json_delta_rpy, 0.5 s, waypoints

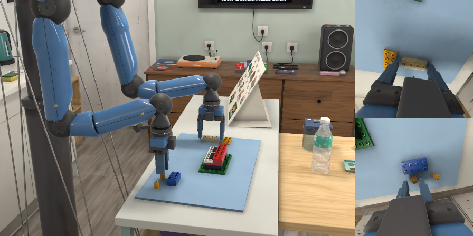R 371 -114 49, 0 0 -100, 0 -100 0, 30. L 464 254 33, 0 0 -100, -100 -1 0, 77. Base. Camera 783 -1384 700, -25 91 -33, 96 26 -2

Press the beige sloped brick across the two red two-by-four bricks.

{"right": {"position": {"x": 0.1, "y": -0.2, "z": 0.0}}, "left": {"position": {"x": 0.2, "y": -1.1, "z": 2.6}, "rotation": {"roll": 0.0, "pitch": 0.0, "yaw": 0.8}, "grip": 0.55}, "base": {"forward": -0.1, "left": 0.1, "turn_left": 0.0}}
